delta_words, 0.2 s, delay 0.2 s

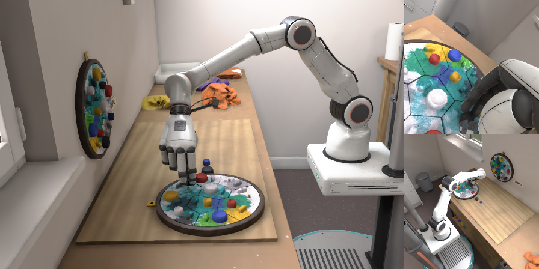R -67 602 1147, 0 100 -3, -3 -3 -100, 14, tips 21 49 177, 34 82 178, 8 87 178, -14 61 80, -31 60 72. Base. Camera 679, -2 37 93, 100 4 0

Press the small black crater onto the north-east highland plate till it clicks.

R right 1 down 9 away 1 close 14t501518494i498493498m500490496r500500499l501500500 B500500500
